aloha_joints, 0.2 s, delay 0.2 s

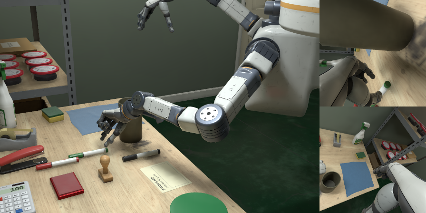R joints 123 6 -79 80 -95 99 -107, 438 63 399, 0 0 -100, 100 0 0, 96, tips 15 -12 123, 21 106 124, 4 106 125, -13 107 122, -28 104 102. L joints 30 55 -39 97 40 -44 -23, 540 290 45, 42 40 -81, -69 73 0, 20, tips 15 -22 124, 16 -69 125, 6 -44 74, -10 -40 66, -22 -39 60. Torso joints 654. Camera 12 1280 624, 29 -88 -38, -95 -32 2
[0.523, 0.962, -0.673, 1.697, 0.696, -0.776, -0.405, 0.21, 0.015, -0.022, 0.124, 0.016, -0.069, 0.125, 0.006, -0.044, 0.074, -0.010, -0.040, 0.066, -0.022, -0.039, 0.060, 2.153, 0.101, -1.386, 1.394, -1.666, 1.735, -1.861, 1.00, 0.015, -0.012, 0.123, 0.021, 0.106, 0.124, 0.004, 0.106, 0.125, -0.013, 0.107, 0.122, -0.028, 0.104, 0.102, 0.654]

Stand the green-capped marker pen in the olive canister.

[0.514, 0.964, -0.673, 1.697, 0.692, -0.768, -0.401, 0.21, 0.015, -0.022, 0.125, 0.015, -0.071, 0.126, 0.006, -0.044, 0.074, -0.010, -0.040, 0.066, -0.021, -0.039, 0.060, 2.153, 0.101, -1.386, 1.394, -1.666, 1.735, -1.861, 1.00, 0.015, -0.012, 0.123, 0.021, 0.106, 0.124, 0.004, 0.106, 0.125, -0.013, 0.107, 0.122, -0.028, 0.104, 0.102, 0.654]
